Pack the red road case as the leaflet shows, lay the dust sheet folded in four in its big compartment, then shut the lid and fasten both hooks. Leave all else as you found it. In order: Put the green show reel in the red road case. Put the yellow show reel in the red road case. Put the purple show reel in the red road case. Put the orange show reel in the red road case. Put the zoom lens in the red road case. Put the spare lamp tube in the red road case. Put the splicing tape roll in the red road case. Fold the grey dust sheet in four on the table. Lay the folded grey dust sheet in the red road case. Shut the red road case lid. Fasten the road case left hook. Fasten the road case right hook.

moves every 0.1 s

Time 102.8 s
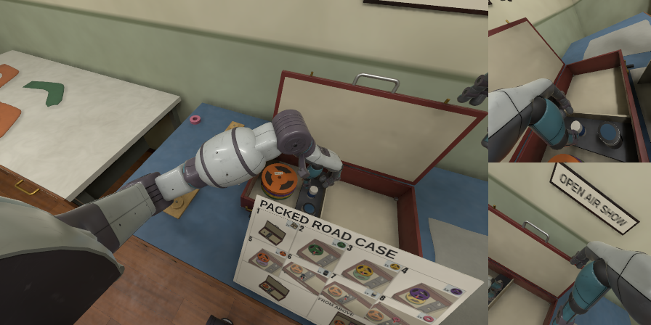C552 R617562328499600500540500592119t521486652i530630654m506630655e659571222 L562635337504600496402503482038t521471653i530413655m506413654e432629322 E523552

hold
Lt500504501i499494502m500505498
Lt500517502i497480503m500520484
Lt500531501i494471501m501531462
Lt501536497i493466496m502527451
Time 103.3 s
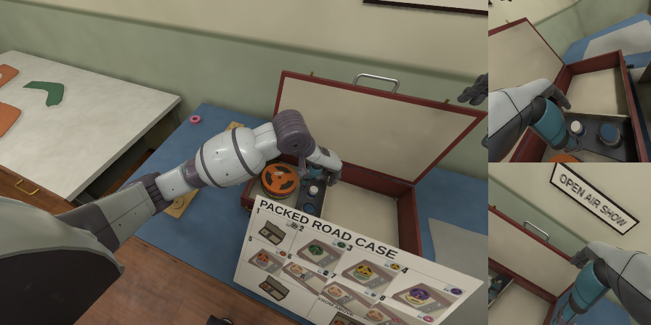C552 R617562328499600500540500592119t521486652i530630654m506630655e659571222 L562635337504600496402503482059t521493656i526389657m507439627e432629322 E523552

Lt501527496i495476495m502512462
Lm501502476
Li499496499m501500489
hold
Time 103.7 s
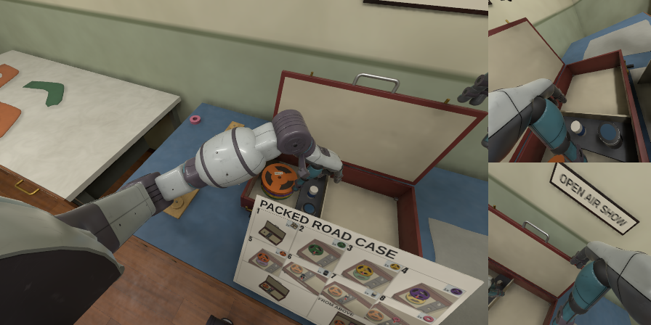C552 R617562328499600500540500592119t521486652i530630654m506630655e659571222 L562635337504600496402503482085t522513652i522370653m509445594e432629322 E523552

Lt500495501i500507502
L492494506501499500500t500490501i500511502m500500499
L480486515501498501500t500488501i500510501
L467484524502498501500t499488500i499509500
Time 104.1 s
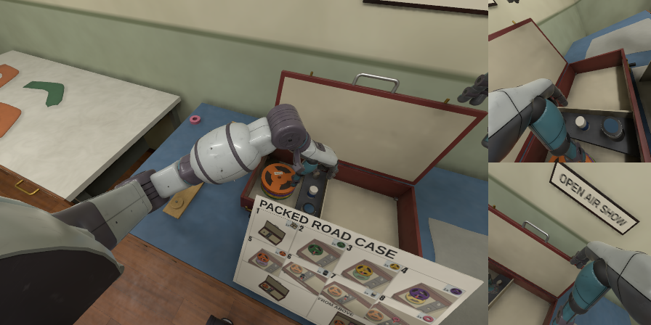C552 R617562328499600500540500592119t521486652i530630654m506630655e658571222 L557632341503600497402503480069t522503653i522381655m509446593e429627323 E523552

L459490530502497501500t499489500i499508500
L455497533503497501500t500489500i500510500
L454499533503497502500t500492500i500511500
L455500533503497502500t500494500i500505500
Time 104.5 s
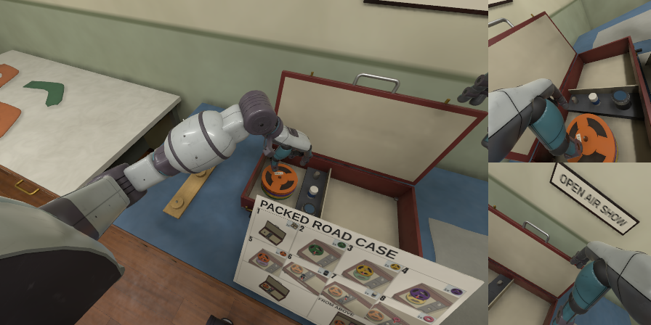C552 R617562328499600500540500592119t521486652i530630654m506630655e659571222 L539630354502600502403502476051t522491653i521394655m509446593e413622324 E523552

L455501534503497502500t500495500i500505500
L455503534502497502500t500496500i500504500e463487493
L455504535502497501500t500500501i500501500
L456505536503497501500t500500501i500501500
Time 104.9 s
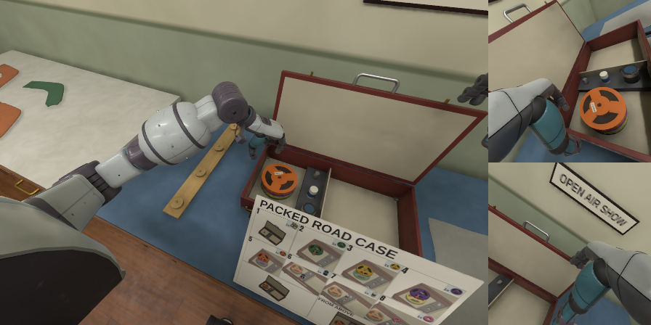C552 R617562327499600500540500592119t521486652i530630654m506630655e659571222 L520631368500600505404502472046t521488653i521397655m509446593e397616322 E523552

L456505536503496502500t500499500i500501500
L457506536503496502500
L458507537503497502500
L460509539503497502500
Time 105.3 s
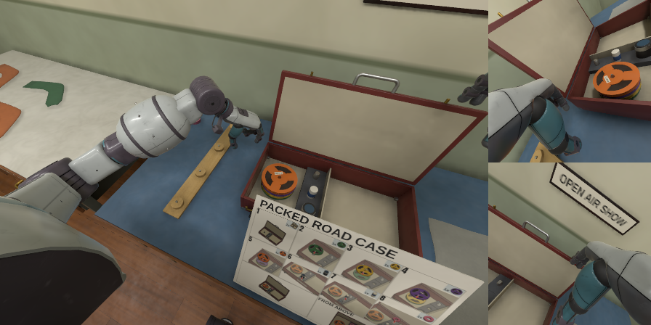C552 R617562328499600500540500592119t521486652i530630654m506630655e659571222 L503634384498600509405501468044t522486653i521398655m509446593e385609319 E523552

L461510540503497502500
L461511540503497501500
L461510540503497501500
L461509540504496502500
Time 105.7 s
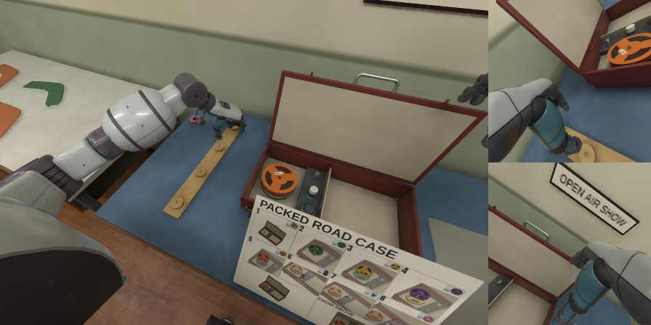C552 R617562327499600500540500592119t521486652i530630654m506630655e659571222 L487638401496599513407500464044t522486653i521398655m509446593e379604317 E523552

L462508540504496502500
L461508539503497502500
L461507540503497502500
L460506540504497502500
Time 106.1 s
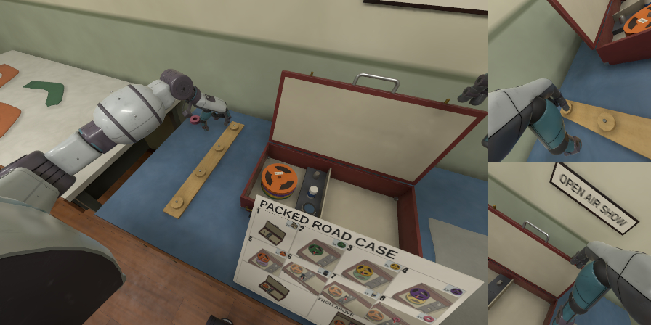C552 R617562327499600500540500592119t521486652i530630654m506630655e659571222 L471641417492598516409500460044t522486653i521398655m509446593e376601317 E523552

L461505540504497501500
L460505539504497502500
L460505539503497502500
L460506539503497502500
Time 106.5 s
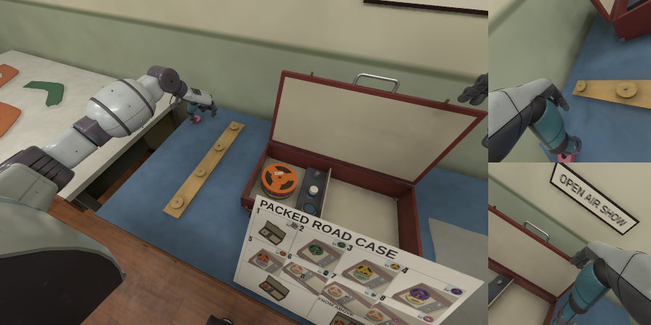C552 R617562328499600500540500592119t521486652i530630654m506630655e659571222 L455643434490597520410500456044t522486653i521398655m509446593e376599319 E523552

L462507539504496502500
L467509534
L473510528503497501500
L483509517
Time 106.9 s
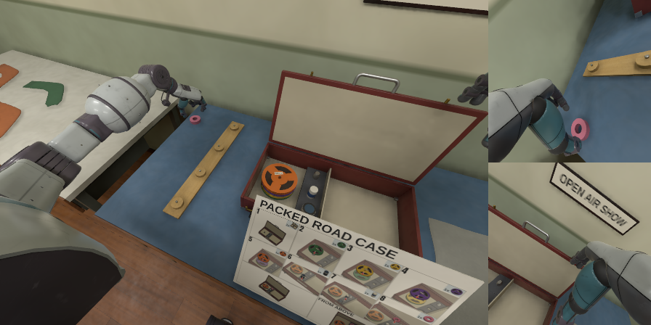C552 R617562327499600500540500592119t521486652i530630654m506630655e659570222 L442647447488597523412500452044t522486653i521398655m509446593e379598322 E523552

hold
L500500501501500501500
hold
hold
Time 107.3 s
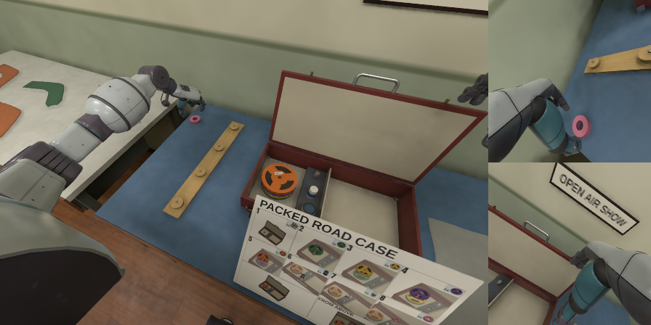C552 R617562328499600500540500592119t521486652i530630654m506630655e658570222 L441647448487596524412500452044t522486653i521398655m509446593e379598323 E523552

L501509502
L501522506501500501500
L502530506
L501529504
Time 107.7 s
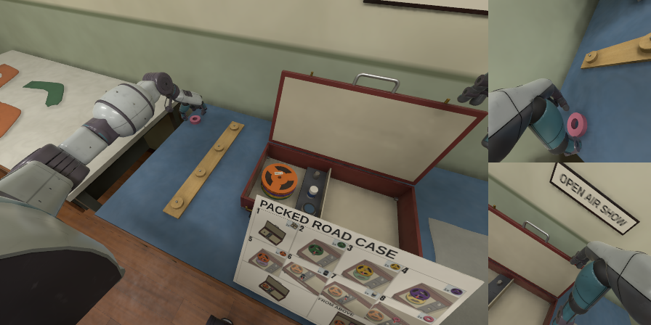C552 R617562327499600500540500592119t521486652i530630654m506630655e659570222 L441655450487596524412500452044t522486653i521398655m509446593e382601323 E523552

L501520501
hold
hold
hold
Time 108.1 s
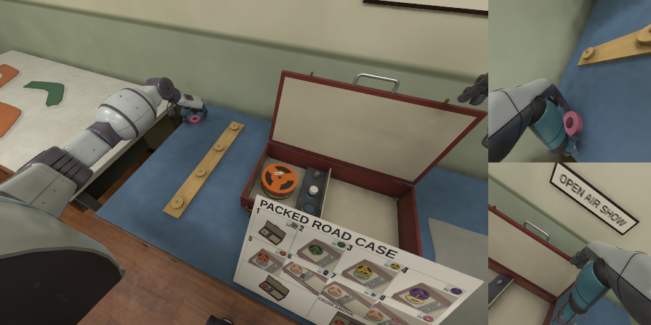C552 R617562328499600500540500592119t521486652i530630654m506630655e659570222 L441659450487596525412500452044t522486653i521398654m509446593e384603323 E523552

Lt500499500
Lt500496500i500504500
Lt500492500i500508500
Lt500490500i501511500
Lt500489500i501512500
Lt500490500i501511500
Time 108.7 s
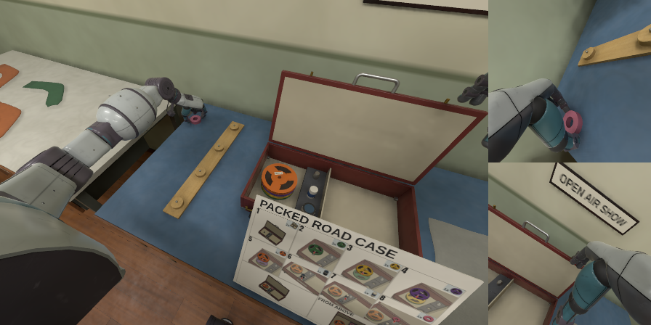C552 R617562328499600500540500592119t521486652i530630654m506630655e659571222 L442659450487596525412500452031t521477653i521406655m509446593e383603323 E523552

Lt500493499i501509499m500500499
Lt502481496i503521496m500500496
Lt503468491i505534490
L499498500t504467491i506534490m500500496
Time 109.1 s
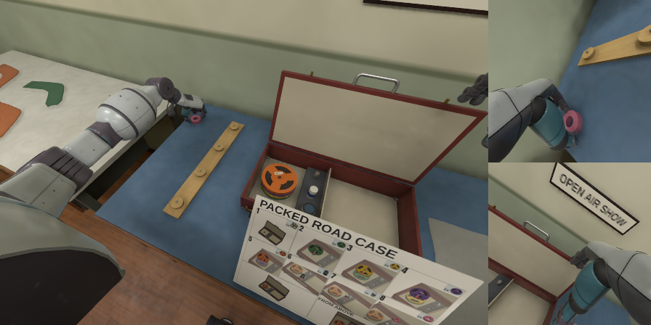C552 R617562328499600500540500592119t521486652i530630654m506630655e658571222 L442659450487596525412500452027t521474653i522408655m509446590e383603323 E523552

L499492500t503465490i506537489m500500496
L503484498m500500496
L508477494m500500496
L517474484t504466490i506535490m500500496
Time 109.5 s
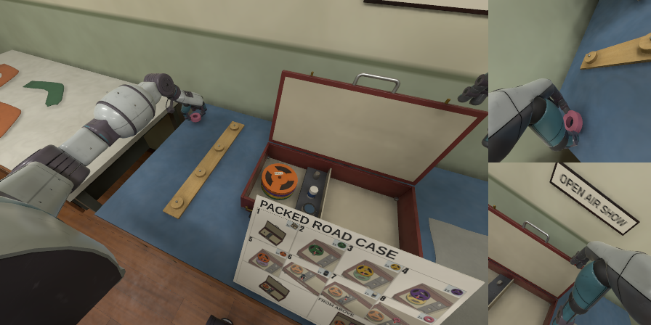C552 R617562327499600500540500592119t521486652i530630654m506630655e659570222 L443653449486596525412500452027t521474653i522409655m509445585e382601322 E523552

L526472475t504467491i505533491m500500496
L534473468499499500500t504469491i505532491m500500496
L537475465t504470492i504531491
L540478464498500500500t503471492i504530492m500499497
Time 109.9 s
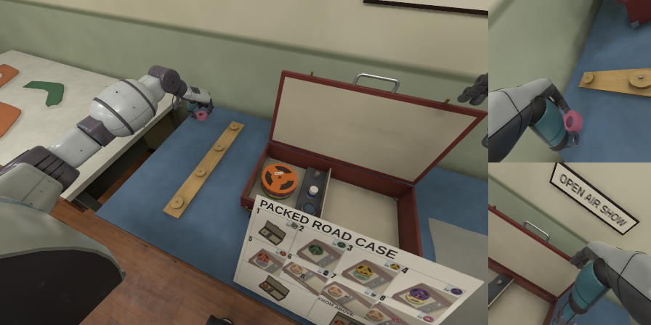C552 R617562328499600500540500592119t521486652i530630654m506630655e659571222 L455642437486596524413500451027t521474653i522409655m509445580e377600320 E523552

L540479464498500500500
L540480464498500500500t503472493i504529493
L540481463498500500500
L540481464497500500500
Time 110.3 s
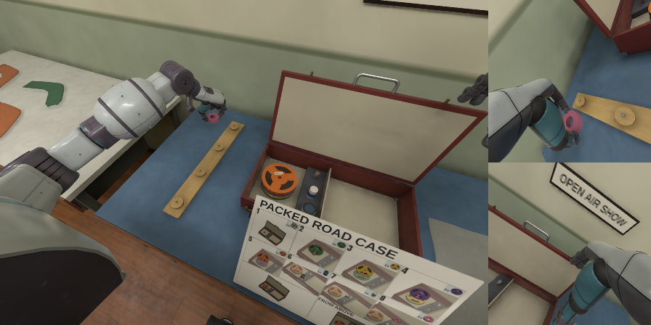C552 R617562328499600500540500592119t521486652i530630654m506630655e659570222 L471634422485596523413498451027t521474653i522409655m509444578e378600320 E523552

L540480464
L541480464498499500500
L541480464t503473493i504528493
L541480465
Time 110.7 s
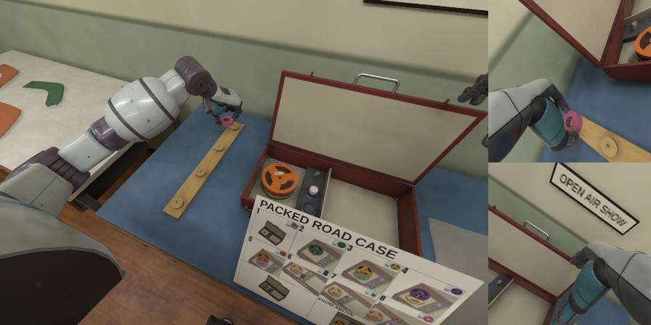C552 R617562328499600500540500592119t521486652i530630654m506630655e659570222 L488626406485597520413497450027t522474653i522409655m509444578e383603322 E523552

L541481465499500501500
L543482465
L544484466499500500500
L546488468
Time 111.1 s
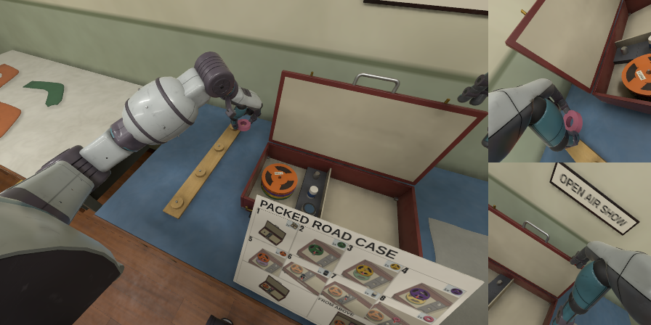C552 R617562328499600500540500592119t521486652i530630654m506630655e659570222 L505619392484597520414496450027t522474653i522409655m509444578e394607327 E523552

L548494469500500500500
L549501470
L550506471501500500500
L550510472
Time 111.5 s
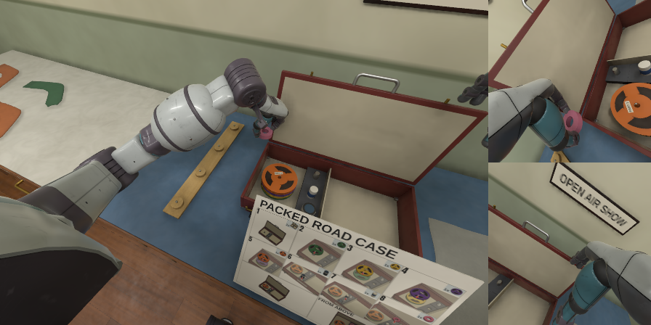C552 R617562328499600500540500592119t521486652i530630654m506630655e659570222 L524618379484597520414497450027t522474653i522409655m509444578e410613331 E523552

L550512473502501499500
L550514474
L550517475502500499500
L549518476
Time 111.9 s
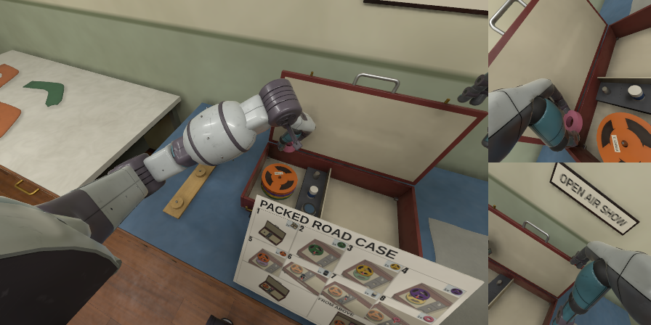C552 R617562328499600500540500592119t521486652i530630654m506630655e659570222 L545624369485596522414498450027t522474653i522409655m509444578e428620331 E523552

L549520475502500500500e540513495
L548522476e539511494
L546524477
L537526481501500499500
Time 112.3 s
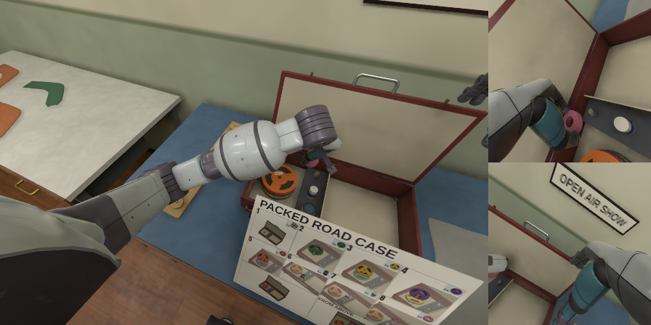C552 R617562328499600500540500592119t521486652i530630654m506630655e658570222 L564633359485596523414499450027t522474653i522409655m509444578e445625328 E523552

L527526486
L515519493
L505509497
hold
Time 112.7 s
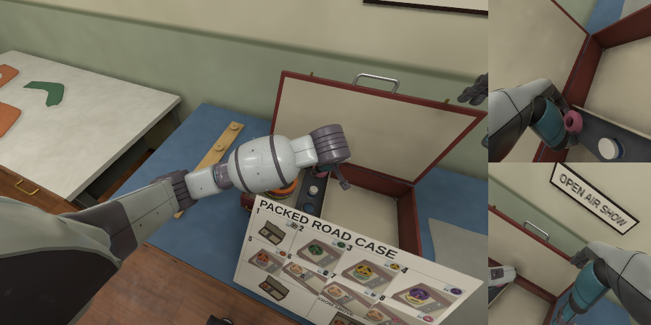C552 R617562328499600500540500592119t521486652i530630654m506630655e658571222 L572641355485596524414499449027t522474653i522409655m509444578e450628325 E523552

hold
L499504501
L498508502
L498512502
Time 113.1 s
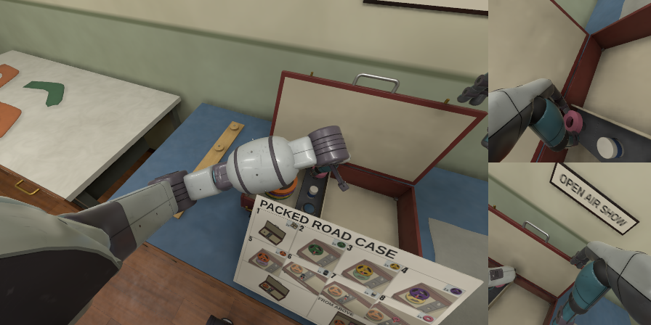C552 R617562328499600500540500592119t521486652i530630654m506630655e659571222 L572642355486596525413500450028t522475653i522410655m509444578e449629324 E523552

L499514502
L500515502
L500514502
L500510502
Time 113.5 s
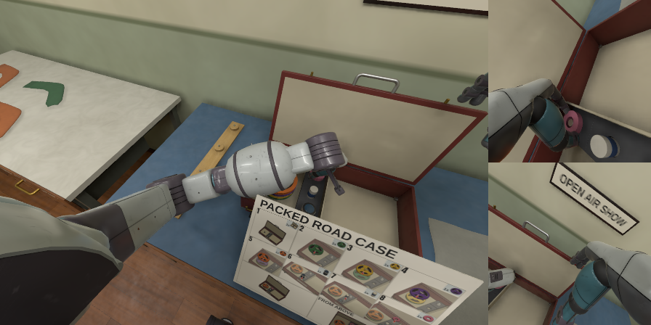C552 R617562328499600500540500592119t521486652i530630654m506630655e659571222 L572647355486596525413500450028t522475653i522410655m509444578e448630322 E523552

L500505502
hold
hold
Lt502479496i503519496
Lt501493499i501507499
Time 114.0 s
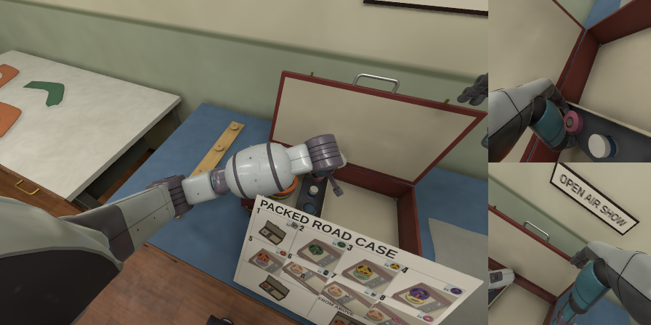C552 R617562328499600500540500592119t521486652i530630654m506630655e659571223 L572648356486596525413501450028t522476653i522410655m509444578e448631322 E523552

Lt500501500i500499500
L501502501499499501500
Li500498500
L500501501500499501500t500499500
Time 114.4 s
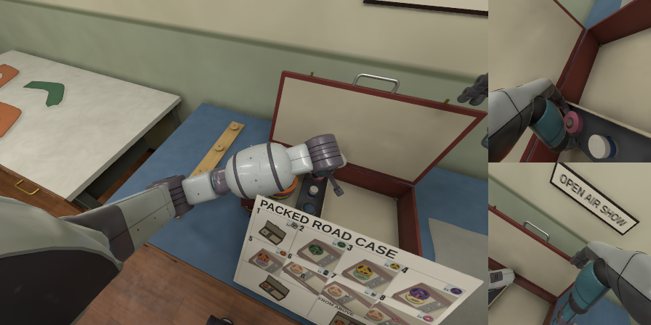C552 R617562328499600500540500592119t521486652i530630654m506630655e659571222 L572648356486596524414501449031t521479653i522410655m509444578e448631322 E523552

L500495502500499501500t500502500i499495500
L500487502t500503500i499492500m500501504
L501473502m500501507
L499463502t500501500i498491499m500500507e509487515
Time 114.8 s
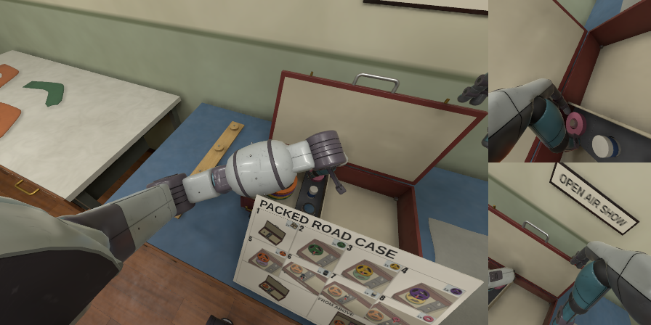C552 R617562328499600500540500592119t521486652i530630654m506630655e658570222 L571643355486596524414500449033t521481653i522409655m509445582e449629323 E523552

L492457505500500500500t500499500i498490499m500500508e503483518
L481458508500502500500i499494500m500500507
L465467513499503500500i500501500m500500506
L452479517499502501500i501504501
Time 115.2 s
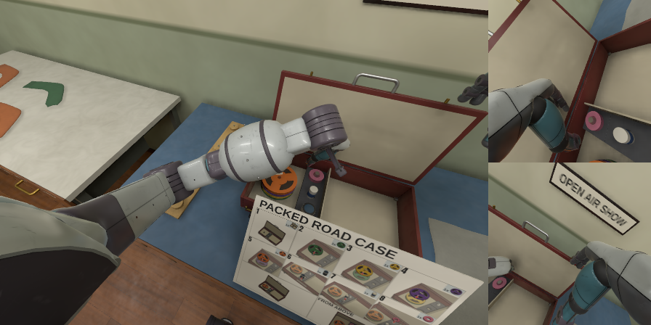C552 R617562328499600500540500592119t521486652i530630654m506630655e658570222 L564627358487596525413501451037t521480653i521400654m509446591e445623330 E523552

L445489519499502501500m500500502
L444492520500502500500i500502500
L443494519500502500500
L443495519499502501500
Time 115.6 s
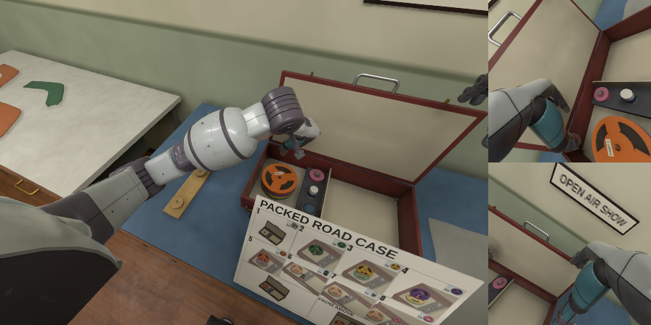C552 R617562327499600500540500592119t521486652i530630654m506630655e659571222 L542623366487596526411501454035t521480653i521404655m509446593e423620330 E523552

L443494518499502501500
L444492516499502500500
L443490514500502500500e442476490
L443488511500502500500
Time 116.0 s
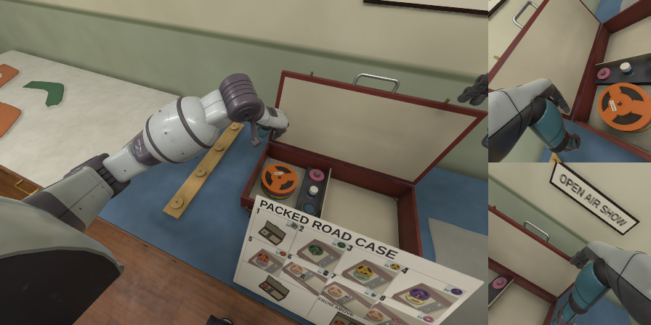C552 R617562327499600500540500592119t521486652i530630654m506630655e659571222 L519620373488596526410500457035t521480653i521404655m509446593e400612326 E523552

L443487511500502500500
L445488511499502500500
L452491511499502501500
L463493509
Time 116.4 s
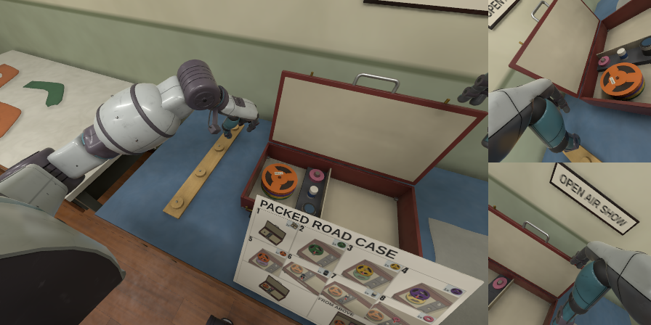C552 R617562328499600500540500592119t521486652i530630654m506630655e659571222 L497615377489596526408500460035t521480653i521404655m509446593e378600320 E523552

L480496506
L493499502
hold
hold
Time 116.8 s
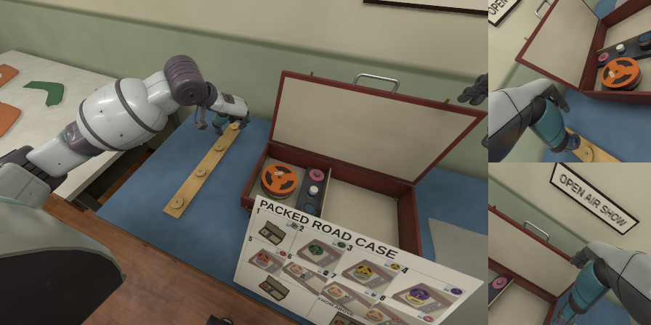C552 R617562328499600500540500592119t521486652i530630654m506630655e659571222 L491614379488596526408500460035t521480653i521404655m509446593e373597318 E523552

E499500
E488498
E466493
E436487
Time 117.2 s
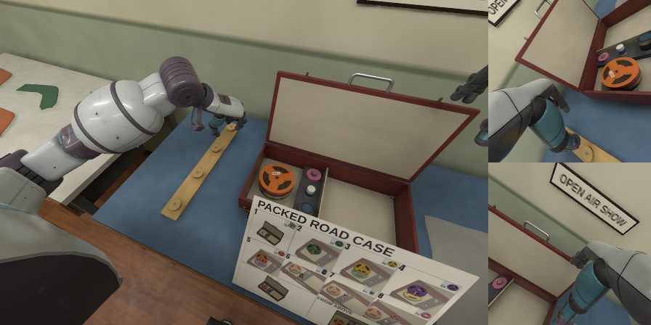C552 R613562332499600500536500593119t521486652i530630654m506630655e659571228 L486614378487596525410500456035t521480653i521404655m509446593e370597313 E521551

E406480
E378474
E355469
E338465
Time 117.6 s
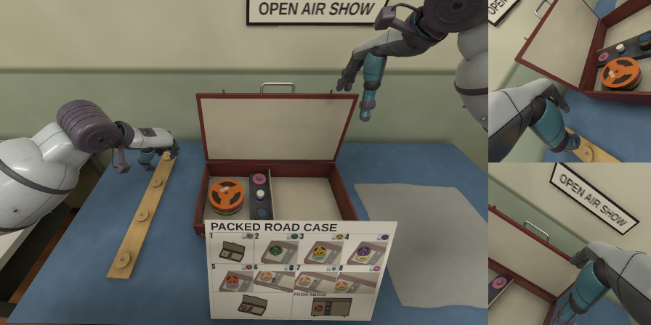C546 R560563369499600500493500600119t521486652i530630654m506630655e646572295 L426616356478596517437500422035t521480653i521404655m509446593e349598248 E496546

E328463
E325463
E331464
E344467
